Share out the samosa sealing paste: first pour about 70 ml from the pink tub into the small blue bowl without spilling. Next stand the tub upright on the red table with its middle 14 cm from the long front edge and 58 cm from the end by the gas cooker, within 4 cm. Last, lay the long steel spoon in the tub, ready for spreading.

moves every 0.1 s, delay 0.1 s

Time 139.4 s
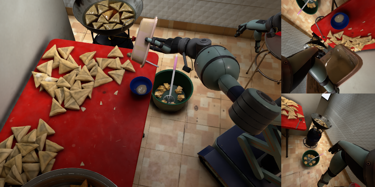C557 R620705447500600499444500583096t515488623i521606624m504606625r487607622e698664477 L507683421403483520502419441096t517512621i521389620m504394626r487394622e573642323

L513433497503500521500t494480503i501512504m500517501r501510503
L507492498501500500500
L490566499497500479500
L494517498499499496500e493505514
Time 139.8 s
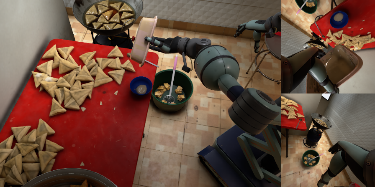C557 R620705447500600499444501583096t515488623i521606624m504606625r487607622e698664477 L507681421404481520504420440096t516513621i521390620m504395626r488394622e574642322

L512433497503500521500
L510471497502500507500
L491562498497500480500
L490536498498500490500
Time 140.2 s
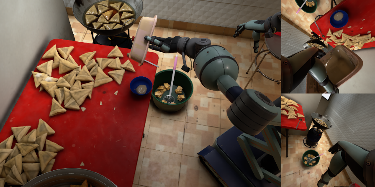C557 R619706447500600499444501583096t515488623i521606624m504606625r487607622e698664477 L507679421404479520505420440096t515513621i521390620m504395626r488394622e574642321

L510439497503500520500
L513455497502500512500
L494555498497500481500e485513529
L477594500496499472500
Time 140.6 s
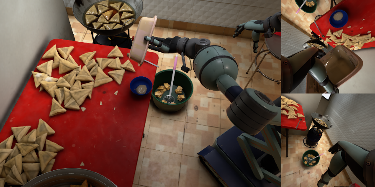C557 R619706447500600499444501583096t515488623i521606624m504606625r487607622e698664477 L507678421405478520506420440096t515513621i521390620m504395626r488394622e575641321

L481557500498499485500
hold
hold
hold
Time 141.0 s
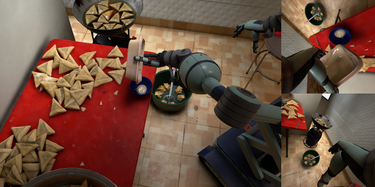C557 R618706448501600499444501583096t515488623i521606624m504606625r487607622e698664477 L500705421402503519486419443096t515513621i521390620m504395626r488394622e570647327

L498502498
L497503500500500499500
hold
hold
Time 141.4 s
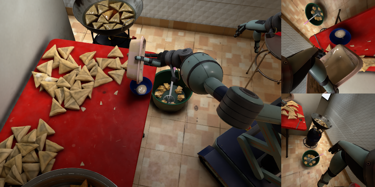C557 R618706447500600499444501583096t515488623i521606624m504606625r487607622e698664477 L500705421402504519486419443096t515513621i521390620m504395626r488394622e570646327

hold
hold
hold
hold
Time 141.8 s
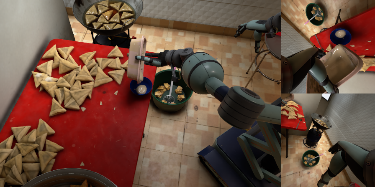C557 R619706447500600499444501583096t515488623i521606624m504606625r487607622e698664477 L501704421402504519486419443096t515513621i521390620m504395626r488394622e570646327

hold
hold
L504500496500501505500
L509490495501502512500
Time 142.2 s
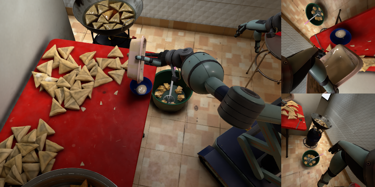C557 R619706447500600499444501583096t515488623i521606624m504606625r487607622e698664477 L501704421402504520486419443096t515513621i521390620m504395626r488394622e570646327

L521437494504501526500
L529391494506500536500
L513459497502500512500t497479503i500512504
L486565501497500480500
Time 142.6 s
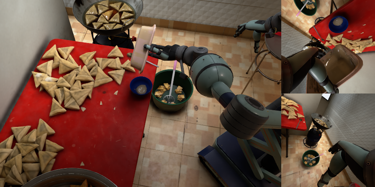C557 R618706447500600499444501583096t515488623i521606624m504606625r487607622e698664477 L508680420407471520512421440096t515513621i521390620m504395626r488394622e572645320

L486544500498499488500e488511520
L511441496503500519500
L516445496503501515500
L495547498498500484500
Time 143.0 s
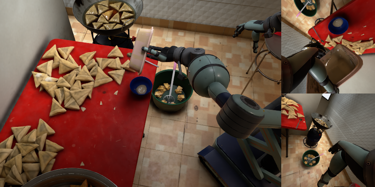C557 R617707447501600499444502583096t515488623i521606624m504606625r487607622e698664477 L506683420406473521510421440096t516512621i521389620m504395626r488394622e572646320

L485558500497499483500
L504461498501500513500
L516437497503500518500
L501525497499500490500
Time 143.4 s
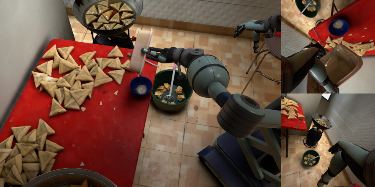C557 R617707448501600499444502583096t515488623i521606624m504606625r487607622e698664477 L505686420405475521508420441096t517512621i521389620m504395626r488394622e572646320

L487565498497500481500
L498486498501500507500e499499507
L514434497503500520500e508487498
L505502497500500497500e496501515
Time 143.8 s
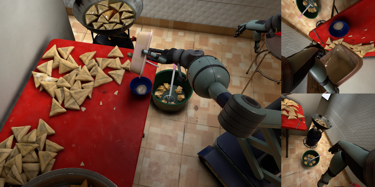C557 R617707447501600499444501583096t515488623i521606624m504606625r487607622e698664477 L505689420405477521506420441096t516513621i521389620m504395627r488394622e571647321

L489566498497499479500e485513528
L495507498499499499500e496501514
L513432497503500521500e510484499
L508482497501500504500t494479503r502509502e501495510
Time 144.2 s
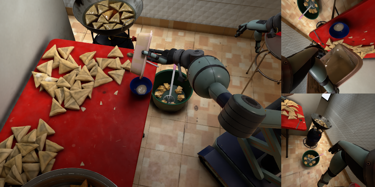C557 R618706447501600499444501583096t515488623i521606624m504606625r487607622e698664477 L505691420404480521504419441096t516513621i521389620m504395627r488394622e570648321

L490565498497500479500e486513528
L492526498499500493500e493505517
L511434497503500521500e509485499
L511463498502500510500
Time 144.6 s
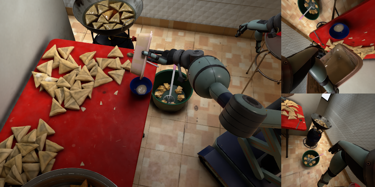C557 R618706447500600499444501583096t515488623i521606624m504606625r487607622e698664477 L505693420404483521502419441096t516513621i521389620m504395627r488394622e570648322

L492559498497500481500
L489543497498499488500
L509444496503500518500
L514449498502501514500
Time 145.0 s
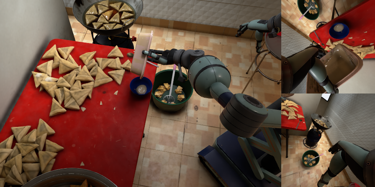C557 R619706447500600499444501583096t515488623i521606624m504606625r487607622e698664477 L505694420404484520501419442096t515513621i521390620m504395627r489394622e570648322

L496546499498500484500
L487556498497499484500t497479503r500510502
L504462497502499513500e504493503
L514438497503500518500
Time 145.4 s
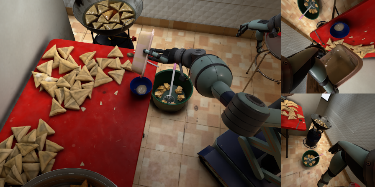C557 R619706447500600499444500583096t515488623i521606624m504606625r487607622e698664477 L505694420403484521501419442096t515513621i521390620m504395627r489394622e570648323

L500526498499500490500
L487564498497500481500
L500485497501500506500
L514433497503500520500
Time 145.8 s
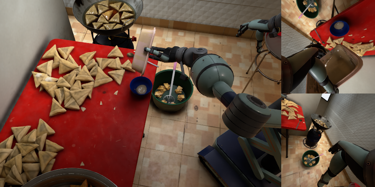C557 R620705447500600499444500583096t515488623i521606624m504606625r487607622e698664477 L506693420404484521501419441096t515513621i521390620m504395627r488394622e570648322

L505502498500500497500
L488566499497500479500
L495507497499499500500
L513432496503500522500e509486498
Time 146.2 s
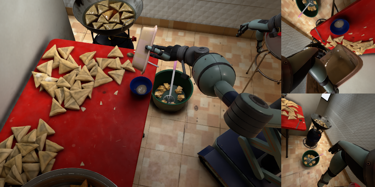C557 R620705447500600499444500583096t515488623i521606624m504606625r487607622e698664477 L506692420404484521501419441096t515513621i521390620m504395627r488394622e570648322

L509481498501500504500e499498509
L490565499497500478500
L492527498499499493500t497479503r500509502
L512434497503500521500
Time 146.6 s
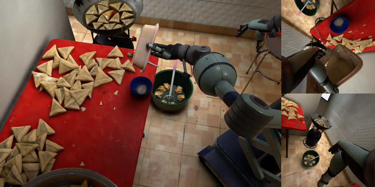C557 R620705447499600499444500583096t515488623i521606624m504606625r487607622e698664477 L507691420404483521501419441096t515513621i521390620m504395627r488394622e570648322

L512462497502500510500
L492558498497500481500
L489543498498500488500
L508444497503500518500e506490499
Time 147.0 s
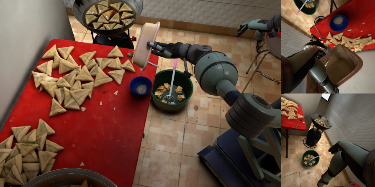C557 R621705447499600499444500583096t515488623i521606624m504606625r487607622e698664477 L507689420404481521503419441096t516513621i521390620m504395627r488394622e571647322

L513449497503500515500
L496546498498500484500
L488556498497499484500
L505460497502499514500
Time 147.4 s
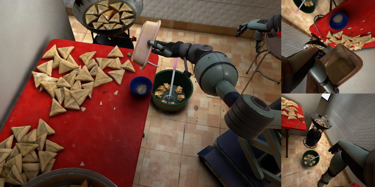C557 R620705447499600499444500583096t515488623i521606624m504606625r487607622e698664477 L508688420404480521504420441096t516513621i521390620m503395627r488394622e571647321

L514438497503500518500
L500525498499500490500
L480592499496500472500
L479572500497500479500
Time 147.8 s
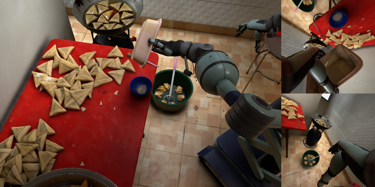C557 R620705447500600499444500583096t515488623i521606624m504606625r487607622e698664477 L508684420405476521507420440096t516513621i521390620m503395627r488394622e571646321

L492523500
hold
L506494496
hold
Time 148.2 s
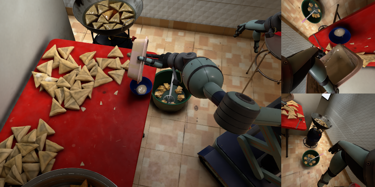C557 R619706447500600499444501583096t515488623i521606624m504606625r487607622e698664477 L503703421402494521492419442096t516513621i521390620m504395627r488394622e568650325

hold
hold
hold
hold
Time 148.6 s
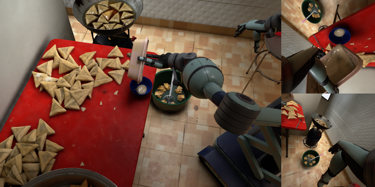C557 R618706447500600499444501583096t515488623i521606624m504606625r487607622e698664477 L502704421402495521492419442096t516513621i521390620m504395627r488394622e568650325

hold
hold
Lt495479503i501511503m501516500r501509502
hold
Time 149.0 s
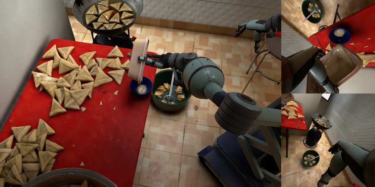C557 R619706447500600499444501583096t515488623i521606624m504606625r487607622e698664477 L502704420402495521492419442096t516513621i521390620m504395627r488394622e568650325

hold
hold
L507500497503500507500
L514490495507500515500
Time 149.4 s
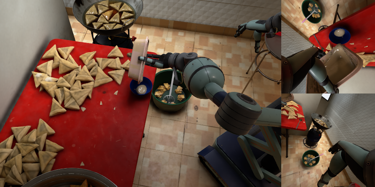C557 R619706447500600499444501583096t515488623i521606624m504606625r487607622e698664477 L502704420402495521492419442096t516513621i521390620m504395626r488394622e568650325

L523437493509500527500e499508489
L528389493508500534500
L512458496503500512500
L487565501497500481500
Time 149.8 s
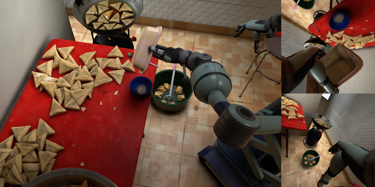C557 R618706447501600499444501583096t515488623i521606624m504606625r487607622e698664477 L511680419410461519518427434096t516513621i521390620m504395626r488394622e569653317

L488545499497500489500
L511439496502500519500
L514445496503500514500
L494548498498500484500
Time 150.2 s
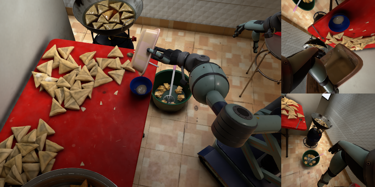C557 R617707447501600499444501583096t515488623i521606624m504606625r487607622e698664477 L509683419410461520517426435096t515513621i522390620m504395626r488394622e569653317

L486559499497499484500
L504461497502499513500e503491504
L515437497503500517500
L500527497499500490500t497479503i500511504
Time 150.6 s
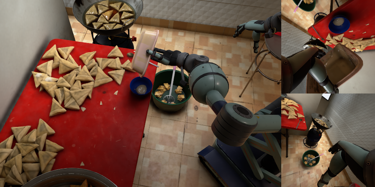C557 R617707447501600499444501583096t515488623i521606624m504606625r487607622e698664477 L508685420409464519516426435096t515513621i522390620m504395626r488394622e568653318

L487566498497500481500
L498485497500500506500
L513432497503500519500
L505504498500500497500
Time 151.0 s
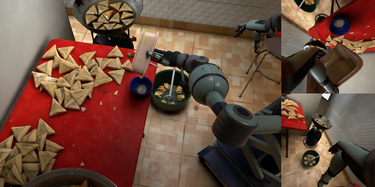C557 R617706447501600499444501583096t515488623i521606624m504606625r487607622e698664477 L508688419408466520513425435096t516513621i521389620m504395626r488394622e568654318

L489569498497500480500
L495507497499499500500
L511431496503500520500e508484500
L508481498501500503500e499496509
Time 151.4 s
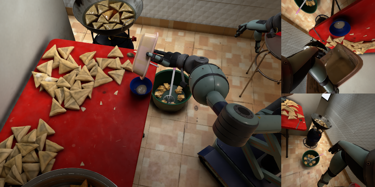C557 R618706447501600499444501583096t515488623i521606624m504606625r487607622e698664477 L508691419407469520512424436096t516513621i521389620m504395626r488394622e568654319

L491567498497500480500
L492527497498499494500
L510433496503500520500
L511461498502500509500
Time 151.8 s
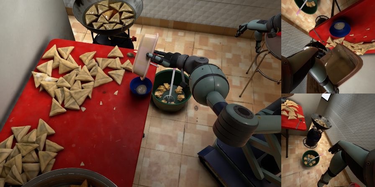C557 R618706447500600499444501583096t515488623i521606624m504606625r487607622e698664477 L508693419406471520510424436096t516513621i521389620m504395626r488394622e567655319

L493560498497500481500
L490543498498500489500
L508443496503500518500
L513448497502500514500
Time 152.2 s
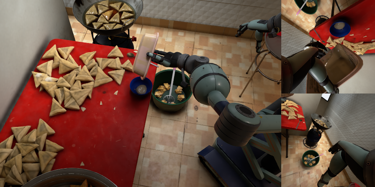C557 R619706447500600499444501583096t515488623i521606624m504606625r487607622e698664477 L508694419406472520509424436096t516513621i521389620m504395626r488394622e567655319

L496548498498500484500
L488557498498499484500
L503461497502499513500e503492504
L513438498502500517500
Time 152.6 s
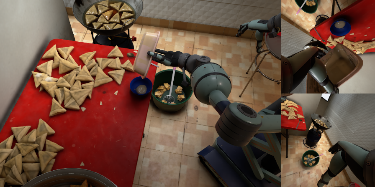C557 R619706447500600499444501583096t515488623i521606624m504606625r487607622e698664477 L508694419406473520509424436096t516513621i521389620m504395626r488394622e567655319

L500528498498500490500
L489565498497500481500
L499484496501500506500t497479503i499511503m501517501
L513432497503500519500
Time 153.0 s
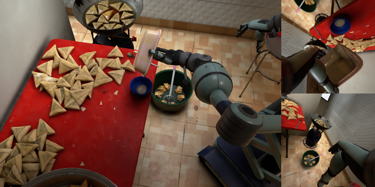C557 R620705447500600499444500583096t515488623i521606624m504606625r487607622e698664477 L509693419406473520509424436096t516513621i521389620m504395626r488394622e567655319

L504503498500500497500
L489569498497499480500
L495507497500499500500
L512431496503500521500
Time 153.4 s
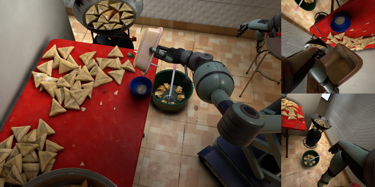C557 R620705447500600499444500583096t515488623i521606624m504606625r487607622e698664477 L509692419406472520509424436096t516513621i521390620m504395626r488394622e567655319

L508481498501501504500
L491567498497500480500
L492526497498499493500e493506515
L510433496503500519500e508485500
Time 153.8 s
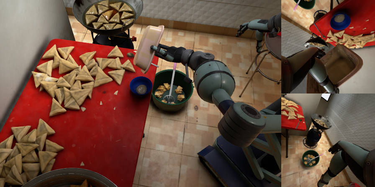C557 R620705447499600499444500583096t515488623i521606624m504606625r487607622e698664477 L510691419406471520510424435096t516513621i521390620m504395626r488394622e567654319

L510462498502500509500e503490506
L493560498497500482500
L490544497498499489500t495479503i501510503
L508442496503500518500
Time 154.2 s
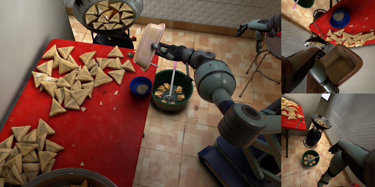C557 R620705447499600499444500583096t515488623i521606624m504606625r487607622e698664477 L510689419407470520510424436096t516513621i521390620m504395626r488394622e567655319

L513447498502500514500
L496548499498500484500
L479597499496500472500
L482562499
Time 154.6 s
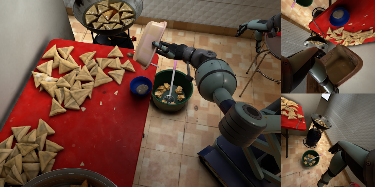C557 R620705447499600499444500583096t515488623i521606624m504606625r487607622e698664477 L511687419407468520512425435096t516513621i521390620m504395626r488394622e568654319

L496515499499500496500
hold
L504495496
hold
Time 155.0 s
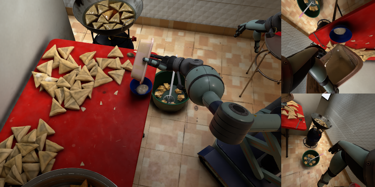C557 R619706447500600499444501583096t515488623i521606624m504606625r487607622e698664477 L506703420404482520501423437096t516513621i521390620m504395626r488394622e566657321

hold
hold
hold
hold
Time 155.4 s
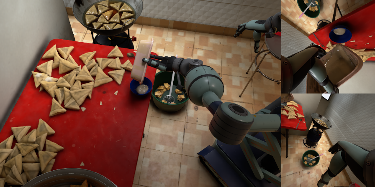C557 R619706447500600499444501583096t515488623i521606624m504606625r487607622e698664477 L506704420404482520501422437096t516513621i521390620m504395626r488394622e566657321

hold
hold
hold
hold
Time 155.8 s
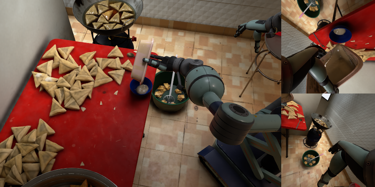C557 R619706447500600499444501583096t515488623i521606624m504606625r487607622e698664477 L506704420404482520501422437096t516513621i521390620m504395626r488394622e566657321

hold
hold
hold
hold
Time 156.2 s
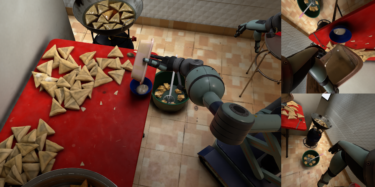C557 R619706447500600499444501583096t515488623i521606624m504606625r487607622e698664477 L506704419404482520501422437096t516513621i521390620m504395626r488394622e566657321

hold
hold
hold
hold
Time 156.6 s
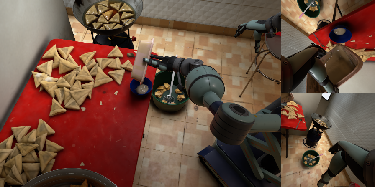C557 R619706447500600499444501583096t515488623i521606624m504606625r487607622e698664477 L506704419404482520501422437096t516513621i521390620m504395626r488394622e566657321

hold
L511434496503500518500
L518384493505500533500e513477491
L506453495502500513500
